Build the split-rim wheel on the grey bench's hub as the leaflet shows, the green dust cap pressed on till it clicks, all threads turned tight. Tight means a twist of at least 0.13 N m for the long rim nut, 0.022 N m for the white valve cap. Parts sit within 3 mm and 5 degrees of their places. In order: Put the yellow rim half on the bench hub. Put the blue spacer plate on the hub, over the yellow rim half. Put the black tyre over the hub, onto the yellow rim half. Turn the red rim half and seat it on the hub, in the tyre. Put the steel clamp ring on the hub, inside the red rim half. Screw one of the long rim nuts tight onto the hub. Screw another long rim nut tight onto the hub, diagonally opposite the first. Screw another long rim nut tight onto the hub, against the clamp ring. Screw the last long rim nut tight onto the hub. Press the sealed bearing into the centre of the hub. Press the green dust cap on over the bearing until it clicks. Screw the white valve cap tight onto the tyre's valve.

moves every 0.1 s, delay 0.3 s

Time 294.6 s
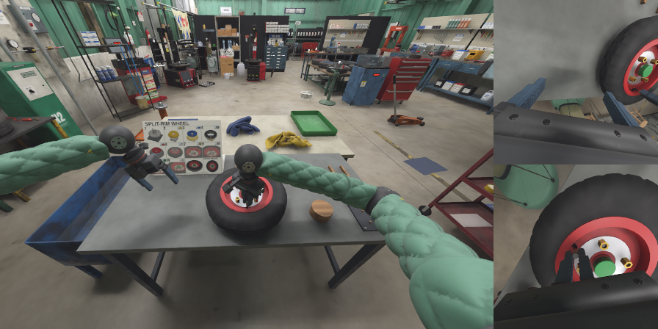C539 R501631350499600500428499569012e620618338 L420617360534594501594466498110e312566271

R501499499
R500500499500493499500
R500499499500471500500
R501498499500451500500
R502498499500441500500
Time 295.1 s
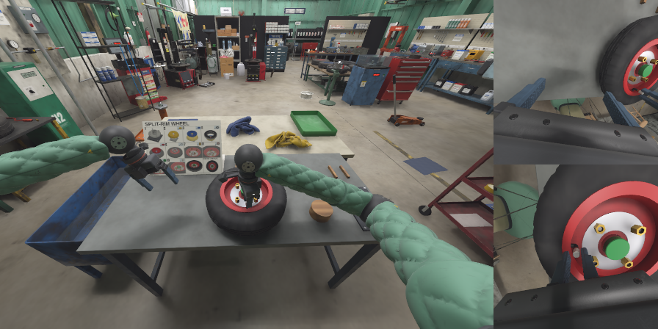C539 R502631350500600500470500595021e617624336 L420617360534594501594466498110e312566271

R501498499500440500500
R501499499500438500500
R501499500500439501500
R501498499500440501500
R501498499500440500500
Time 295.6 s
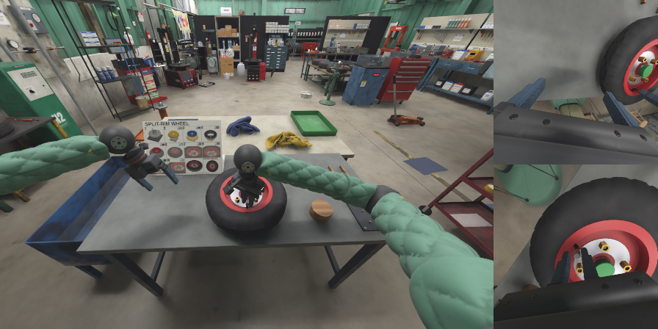C539 R501631350501600500411500546021e620615340 L420617360534594501594466498110e312566271

R501499499500441500500
R501499499500441500500
R501499499500442500500
R501498499500442500500
R501498499500442500500
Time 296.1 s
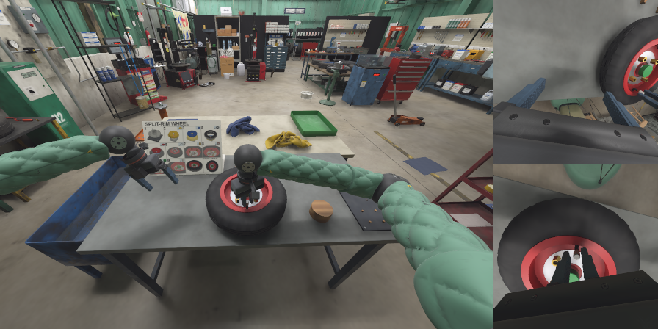C539 R501631350500600500417500444021e623604343 L420617360534594501594466498110e312566271

R501498499500442501500
R501499499500442500500
R501499499500442500500
R500499499500442500500
R501498499499443500500
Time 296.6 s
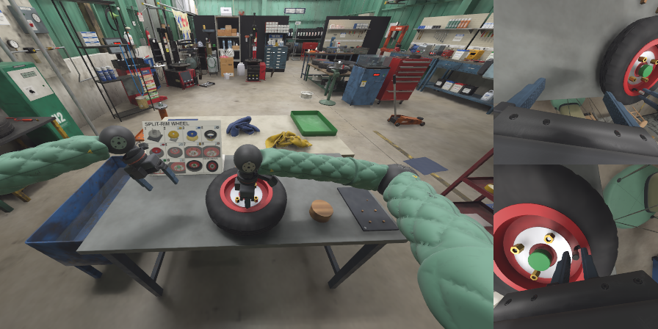C539 R502631350500600500504500400021e625596345 L420617360534594501594466498110e312566271

R501499499500442500500
R501498500500441500500
R501499499500442500500
R501498499500442500500
R501499499500443500500
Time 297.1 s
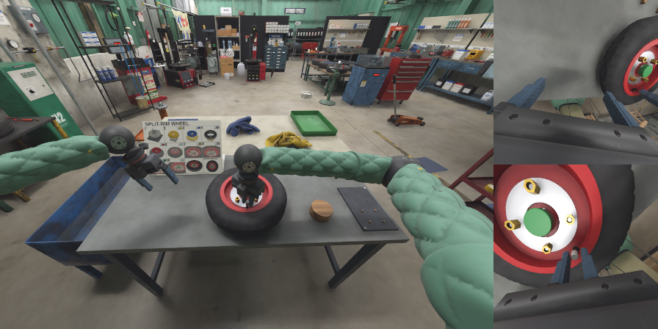C539 R501631350500600500588500452021e626589347 L420617360534594501594466498110e312566271

R501499499500443500500
R501498499500442500500
R501498499500443500500
R501498499500451500495
R501499499500472500500
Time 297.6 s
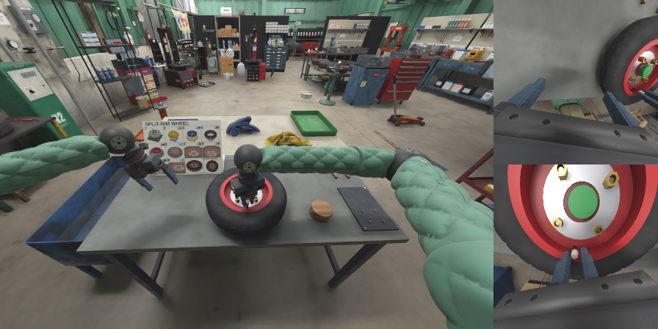C539 R501631350500600500587500550021e627582348 L420617360534594501594466498110e312566271

hold
R501499499500499500495
hold
R501499499500500500497
hold
